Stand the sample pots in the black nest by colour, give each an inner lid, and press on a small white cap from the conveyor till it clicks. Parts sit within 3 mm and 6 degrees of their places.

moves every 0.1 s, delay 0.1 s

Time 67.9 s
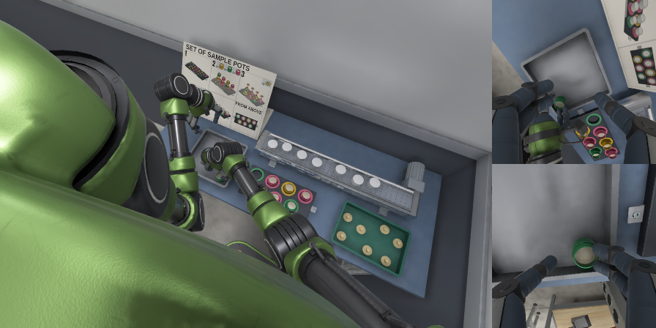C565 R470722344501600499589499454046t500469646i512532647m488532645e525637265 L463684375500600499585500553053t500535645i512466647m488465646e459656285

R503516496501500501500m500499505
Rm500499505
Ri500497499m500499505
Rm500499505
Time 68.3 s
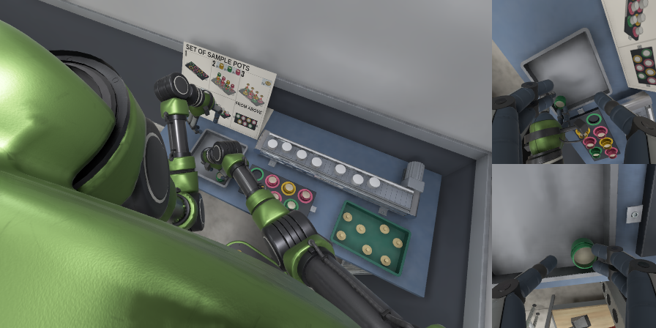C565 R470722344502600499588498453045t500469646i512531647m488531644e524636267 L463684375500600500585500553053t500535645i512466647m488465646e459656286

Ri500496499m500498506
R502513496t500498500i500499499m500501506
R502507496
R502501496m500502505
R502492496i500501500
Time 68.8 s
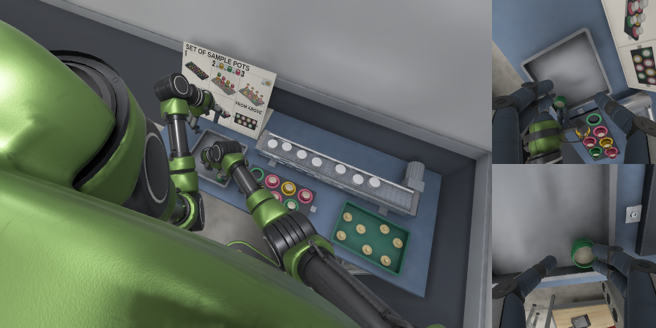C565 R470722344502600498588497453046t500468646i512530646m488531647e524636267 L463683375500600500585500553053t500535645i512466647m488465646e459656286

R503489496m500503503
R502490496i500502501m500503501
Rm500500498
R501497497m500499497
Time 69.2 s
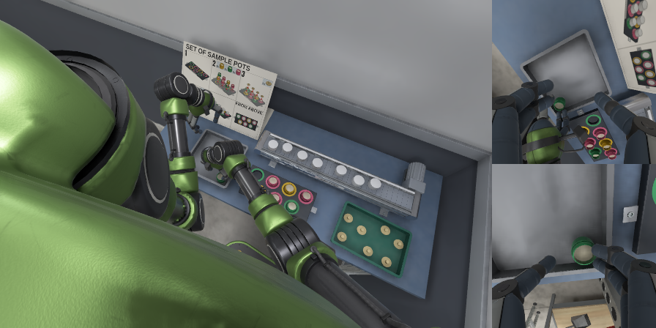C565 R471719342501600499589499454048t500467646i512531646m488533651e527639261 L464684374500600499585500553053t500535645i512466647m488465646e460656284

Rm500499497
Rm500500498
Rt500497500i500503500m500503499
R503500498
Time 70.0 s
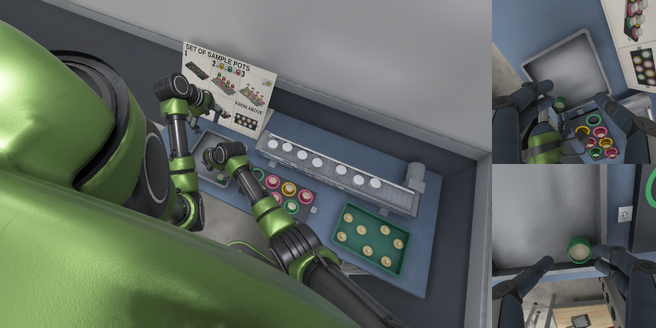C565 R473718341500600500589500454053t500464646i512535647m488535647e529641259 L464684374500600499585500553053t500535645i512466647m488465646e460656284

R503500497
hold
hold
R499501499500503500500t500501500i500499500m500499500
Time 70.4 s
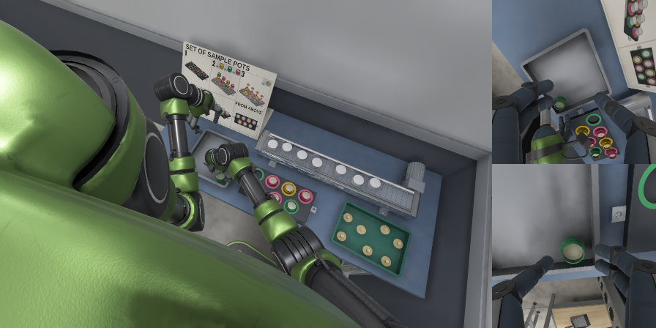C565 R474718340500600500589500454053t500464646i512535647m488535647e530642258 L463684374500600499585500553053t500535645i512466647m488465646e459656284

R498503500500505500500t500509498i500493499m500493499
R497504500501507500500t500503500i500497500m500496500
R496505501501507500500t500508499i500494499m500493499
R498508500t500517496i500486497m500486497
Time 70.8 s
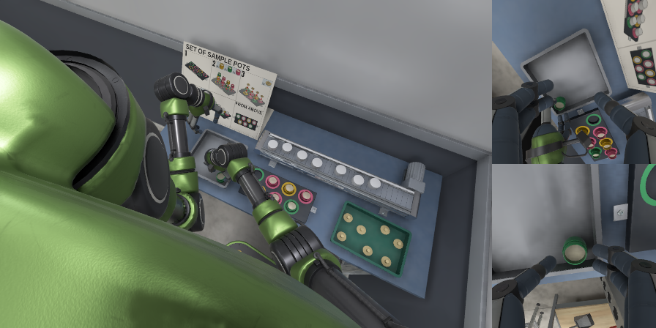C565 R474719341500600500586500450044t500469645i512531646m488531647e529642258 L463684374500600499585500553053t500535645i512466647m488465646e460656284

R498511500t500500501i500499500m500500501
R496509502500501500500t500495501m500503501
R492504504
R492504504m500507502
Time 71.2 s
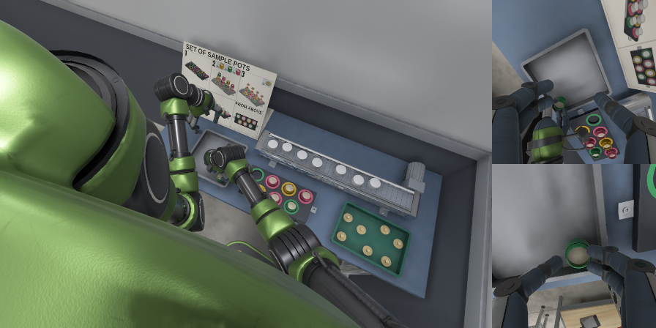C565 R472722342500600500584500446035t500474645i512526646m488525645e528641260 L463684375500600499585500553053t500535645i512466647m488465646e459656284

R493505503
R497508500
R501512497i500499500
R503515496m500499502
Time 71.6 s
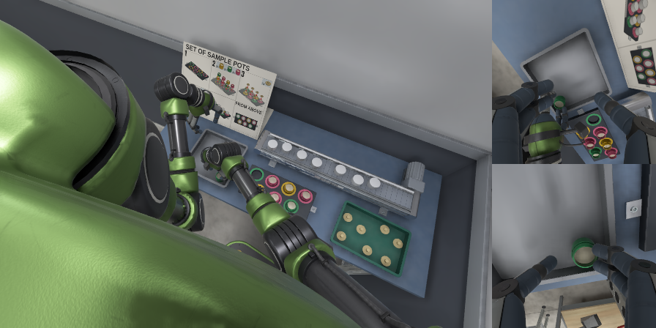C565 R470722344501600499584499446046t500469645i512532647m488533646e525637264 L463684375500600499585500553053t500535645i512466647m488465646e459656285

R503517495i500497500m500498502
R503517496i500497500m500498503
Ri500496500m500497504
R502516496
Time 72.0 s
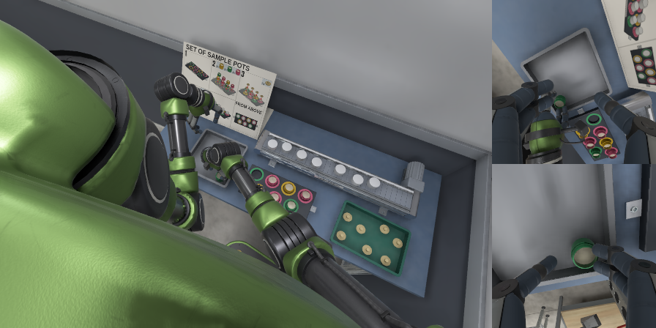C565 R470722345502600499584498446046t500469645i512531647m488532644e524636266 L463683375500600500585500553053t500535645i512466647m488465646e459656286

Rm500497505
Rm500497506
hold
R502513496t500498500i500499499m500499506
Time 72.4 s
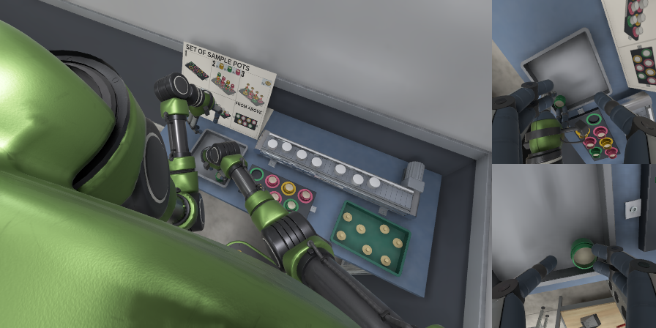C565 R470722345502600499584497445045t500469645i512531647m488532644e524636266 L463683375500600500585500553053t500535645i512466647m488465646e459656286

R502508496m500499506
R502501496
R502492496m500500505
R502489496i500502500
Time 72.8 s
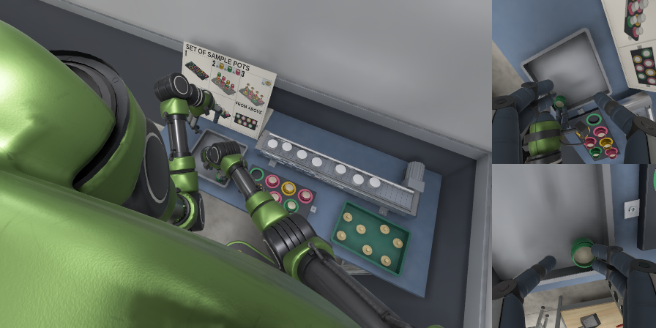C565 R470721344502600499584498445046t500467645i512530646m488531648e525637265 L463684375500600499585500553053t500535645i512466647m488465646e459656285

Rm500502501
Rm500501497
Rm500501496
R500498498
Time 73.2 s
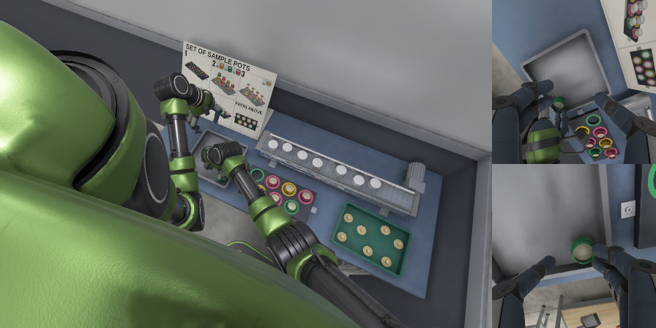C565 R471719342501600500584499446047t500467645i512531646m488531650e527640260 L463683374500600499585500553053t500535645i512466647m488465646e460656284

Rm500501498
R500500499
R502501497500496501500
R504503495500492501500
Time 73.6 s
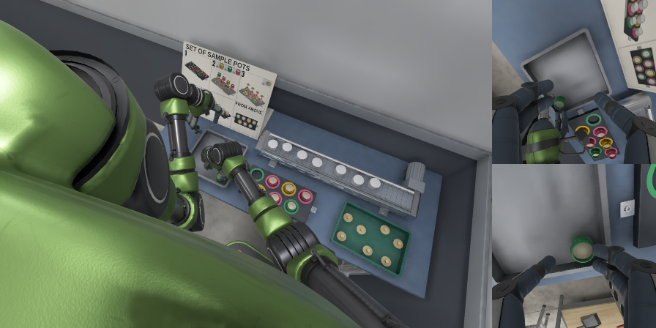C565 R471718343500600500584500446047t500467645i512532646m488532647e527640260 L463684374500600499585500553053t500535645i512466647m488465646e460656284

R506505494500490501500
R505508495500491500500
R504510497500494500500
R502511498
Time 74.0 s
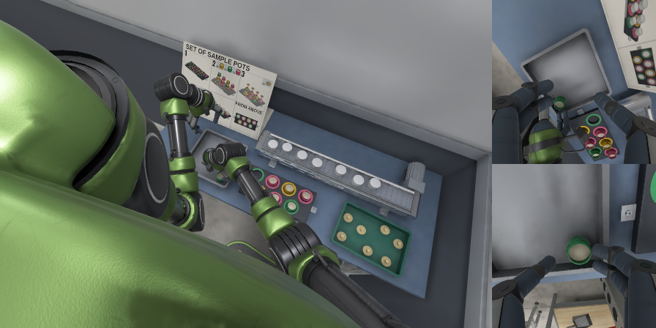C565 R472720341499600500589500454047t500467645i512532646m488532647e528640260 L463683374500600499585500553053t500535645i512466647m488465646e460656284

R501510499
R500508499
hold
hold
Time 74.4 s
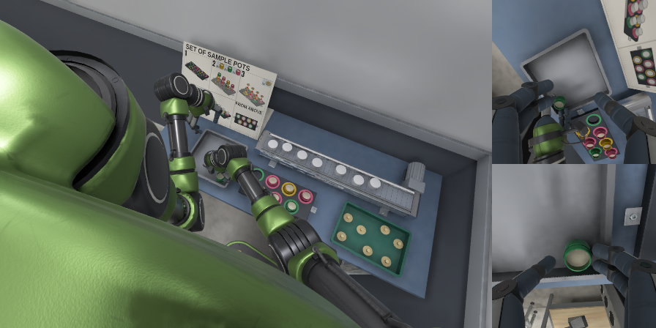C565 R473724341500600500590500457048t500467645i512532646m488532647e528639262 L463684374500600499585500553053t500535645i512466647m488465646e460656284

R498499499
R496499500
R494499501
R493499502
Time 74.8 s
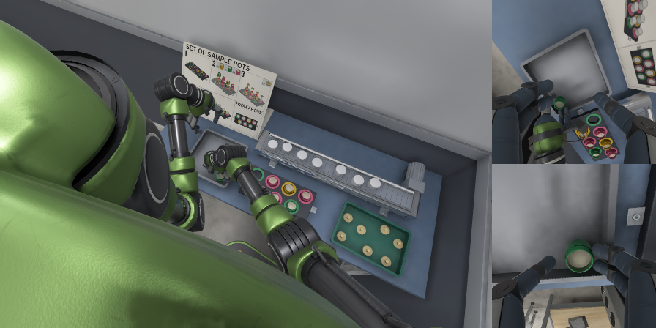C565 R472724342499600500590500457048t500467645i512532646m488532647e527638263 L463684374500600499585500553053t500535645i512466647m488465646e459656284

R493499503
R493499503
hold
R498499499
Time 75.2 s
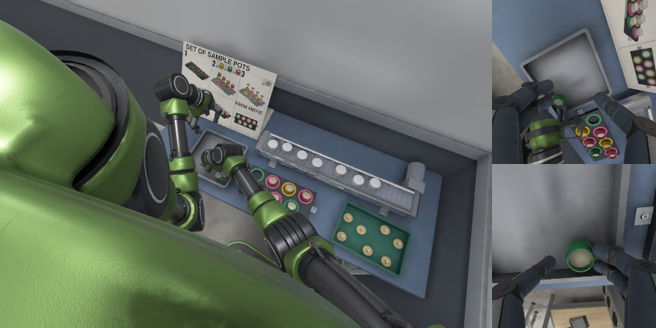C565 R470724343500600500590500457048t500467645i512532646m488532647e525636265 L463684374500600499585500553053t500535645i512466647m488465646e460656284

R502499497
R504499496
hold
hold
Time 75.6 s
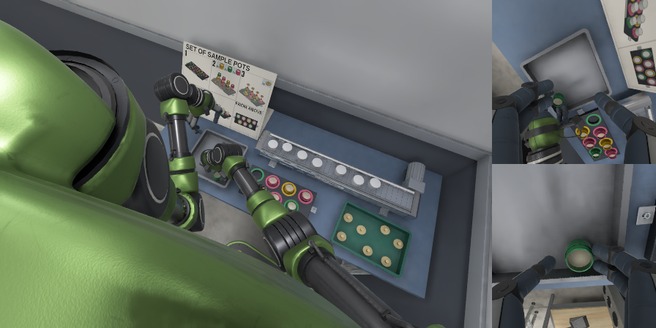C565 R469724343500600500590500457048t500467645i512532646m488532647e525636265 L464684374500600499585500553053t500535645i512466647m488465646e460656284

hold
hold
R503499498t500505500i500496500m500495500
R504500498
R504504498m500495500
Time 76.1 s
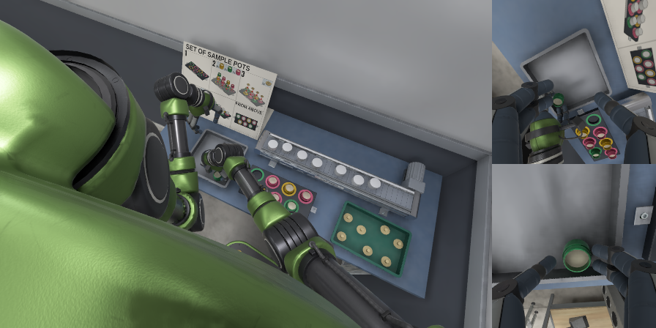C565 R470724342499600500590500457044t500469645i512530646m488530647e526637264 L464684374500600499585500553053t500535645i512466647m488465646e460656284

R503506498t500505500i500496501m500495500
R501505499t500504500i500496501m500495500
Rt500504500i500496500m500495500
Rt500499500i500495500m500499500
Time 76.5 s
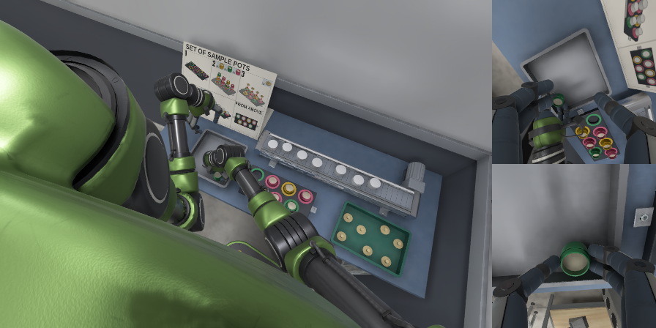C565 R471726342499600500590500457035t500474645i512526647m488526647e526636265 L463684374500600499585500553053t500535645i512466647m488465646e460656284

R501500498i500498500
Rt500505499i500496499m500495499
Rt500511497i500494498m500492498
hold
R500499499t500510497
R500494499
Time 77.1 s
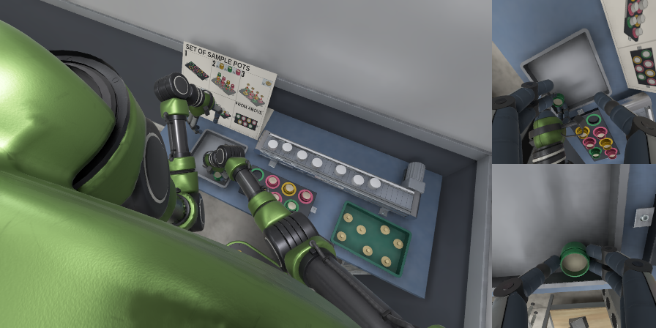C565 R471726342500600500590500457033t500475645i512524646m488525647e526636265 L463684374500600499585500553053t500535645i512466647m488465646e460656284

R500487499
R500477499m500492498
R502471498
R511474498
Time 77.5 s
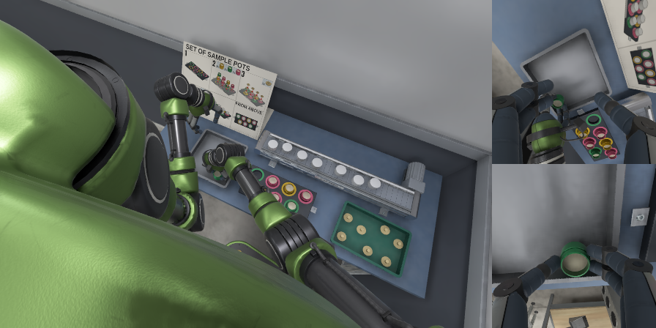C565 R471723342499600500590500457033t500475645i512524646m488525647e527638263 L464684374500600499585500553053t500535645i512466647m488465646e460656284

R524482498
R543490500500501500500t500510497i500492498m500491497
R558496500t500509498i500493498m500492498
R567500500500502500500
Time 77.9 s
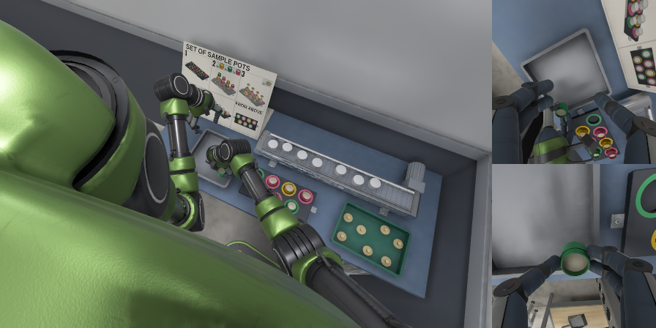C565 R478716343499600500590501456032t500475645i512524646m488525647e532642259 L464684374500600499585500553053t500535645i512466647m488465646e460656284

R569503500
R563504500500502500500t500510497m500491497
R554504500m500492498
R539502500t500509498
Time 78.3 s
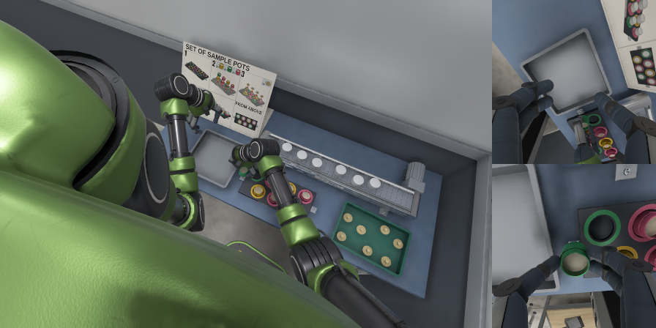C565 R500717343499600500589501454032t500475645i512524646m488525647e541647253 L463684374500600499585500553053t500535645i512466647m488465646e459656284

R526502499
R514500499
R506500499500500499500
R502499499
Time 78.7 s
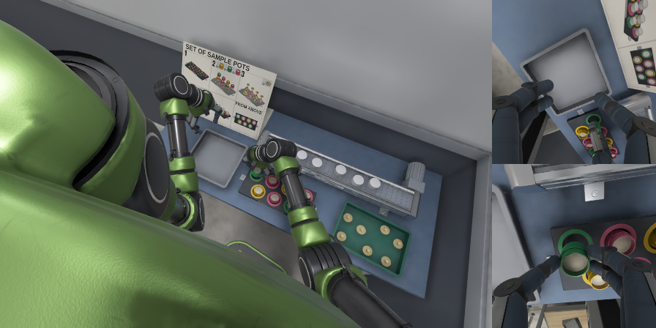C565 R511718344499600500589501454032t500475645i512524646m488525647e545648252 L463684374500600499585500553053t500535645i512466647m488465646e459656284

hold
hold
R499507499
R498514500
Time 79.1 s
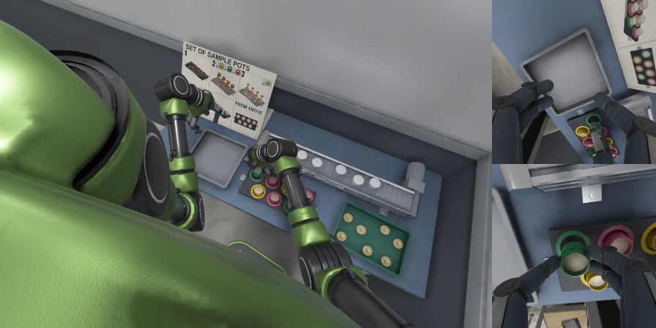C565 R512718344500600500589500454032t500475645i512524646m488525647e546648252 L463684374500600499585500553053t500535645i512466647m488465646e459656284

R499519499
R499517499
R500513498
R500509498
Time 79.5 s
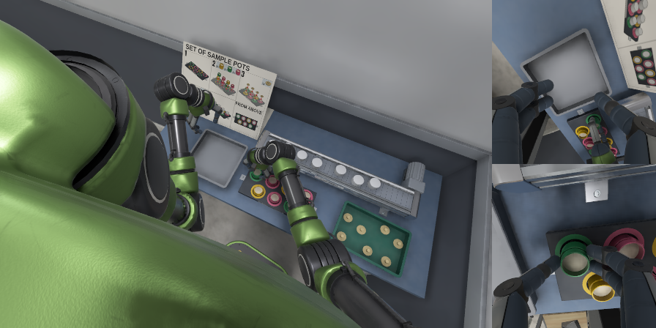C565 R511724344500600500589500454032t500475645i512524646m488525647e545648253 L463684374500600499585500553053t500535645i512466647m488465646e459656284

R501505498
hold
hold
hold
R500499499t500505499i500497499m500496499
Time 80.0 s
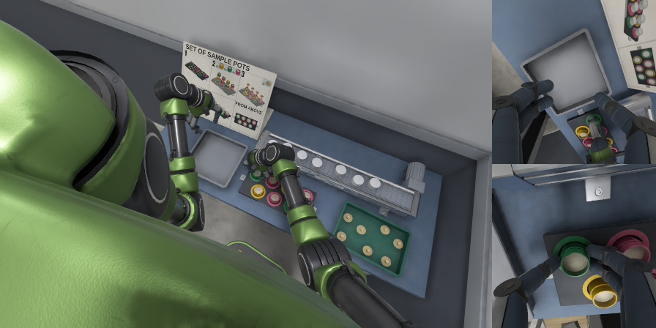C565 R511726344500600500589500454033t500475645i512524646m488525647e545647254 L463684374500600499585500553053t500535645i512466647m488465646e459656284

Rt500501500i500499500m500499500
R500498499t500498500i500502500m500502500
R500496499t500497500i500503500m500503500
R500489499t500496500i500504500m500504500
R502481498t500493500i500507500m500506500
R509476493500501500500
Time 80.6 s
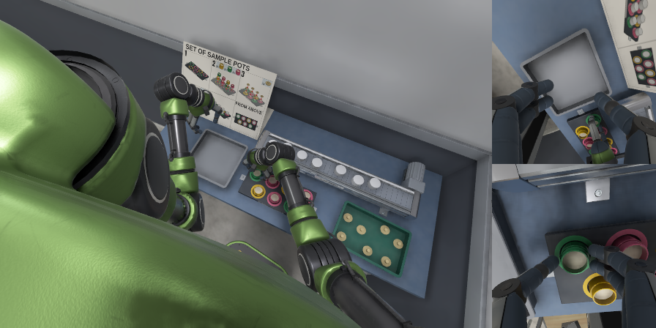C565 R511724344500600500589500454040t500471645i512527647m488528647e545647254 L463684374500600499585500553053t500535645i512466647m488465646e459656284

R519476488t500496500
R534479479
R548484471500501500500
R558489466500502500500
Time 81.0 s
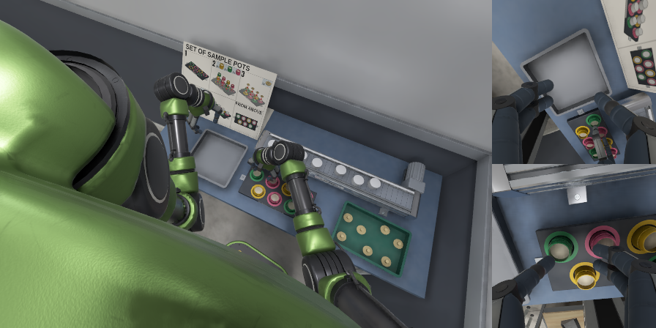C565 R519716340500600500588501453049t500466645i512532647m488532647e548650248 L463684374500600499585500553053t500535645i512466647m488465646e460656284

R561493464
R561496464
R561498464499501499500
R561500464499502499500
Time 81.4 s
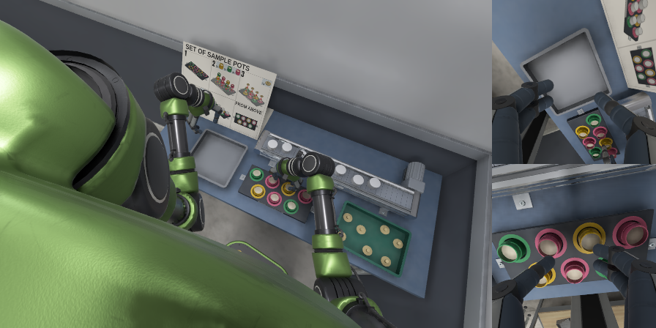C565 R539714328499600501587501452049t500466645i512532647m488532647e553654234 L463684375500600499585500553053t500535645i512466647m488465646e459656285

R562501464
R562502464
R562502464500501500500
R561503464500502500500
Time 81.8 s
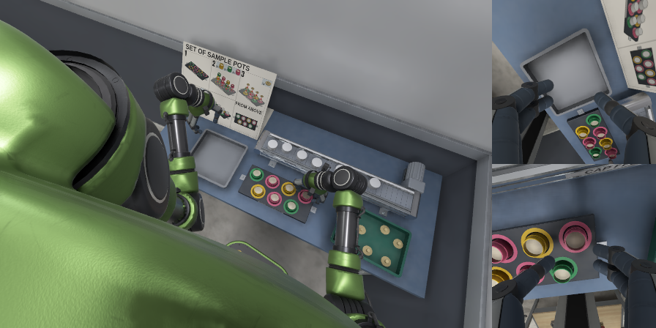C565 R560714317499600500587501450049t500466645i512533647m488532647e556656224 L463684375500600499585500553053t500535645i512466647m488465646e459656285

R561504463
R561504464499502499500
R562505464
R562505465
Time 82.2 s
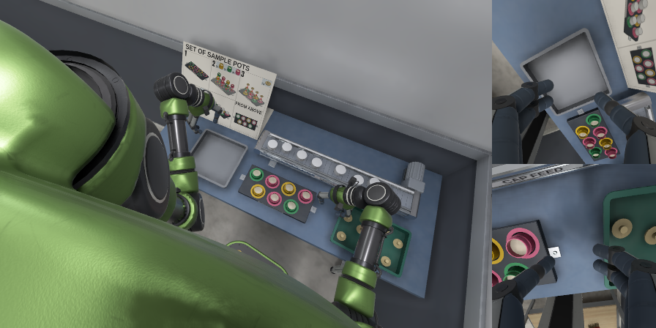C565 R581715305499600501585501448049t500466645i512533647m488533647e556657219 L463684375500600499585500553053t500535645i512466647m488465646e459656285

R561507465500501499500
R558509466500502499500
R553510469
R540511477
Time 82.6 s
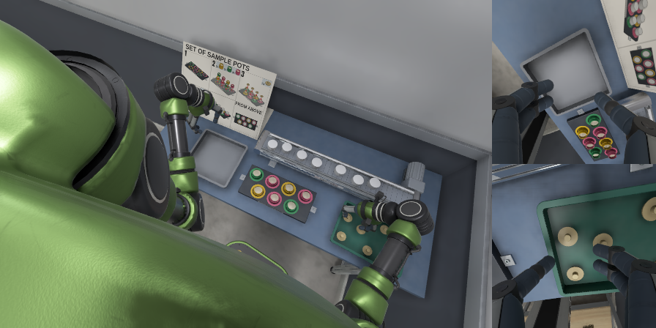C565 R601718293499600501585501447049t500466645i512533647m488533647e558656219 L463684375500600499585500553053t500535645i512466647m488465646e459656285

R527510485
R513508492
hold
hold
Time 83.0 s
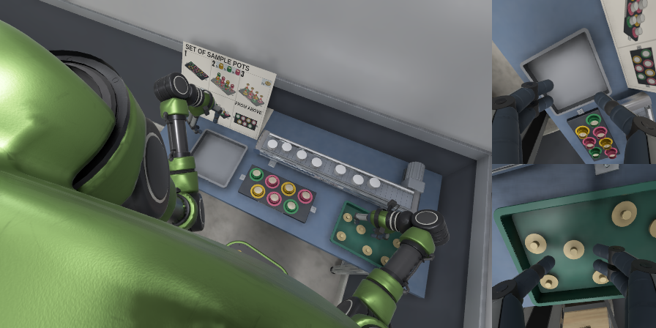C565 R610721288499600501584501446049t500466645i512533647m488532647e561656221 L463684375500600499585500553053t500535645i512466647m488465646e459656285

hold
R498510499t500504500i500496500m500496500
R498521499t500505500i500495500m500495500
R498523499m500495500
R499517499t500505500i500495500m500495500
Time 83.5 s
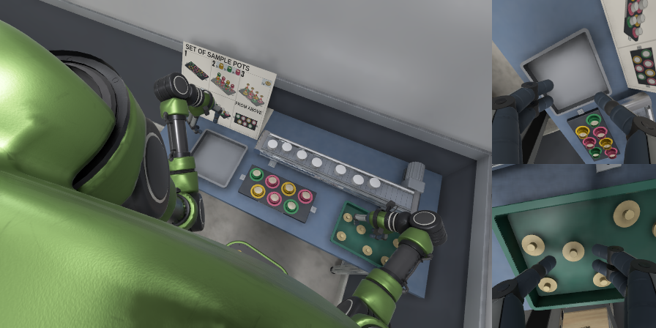C565 R610724288500600500584500446044t500469645i512530647m488530647e562656221 L463684375500600499585500553053t500535645i512466647m488465646e459656285

R499509499t500505500i500495500m500495500
Rt500505500i500495500m500495500
Rt500505500i500495500m500495500
Rt500505500i500495500m500495500
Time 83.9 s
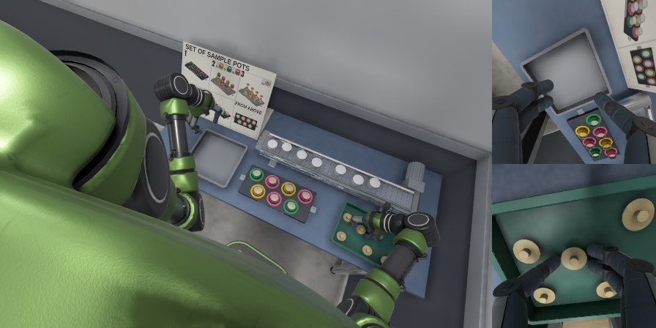C565 R610729288500600500584500446033t500474645i512525647m488525647e562656222 L463684375500600499585500553053t500535645i512466647m488465646e459656285

R500499499t500505500i500495500m500495500
Rt500499500i500498500m500499500
Rt500505499i500497499m500496499
R500499499t500510496i500493497m500492497
Rt500515494i500490496m500489496
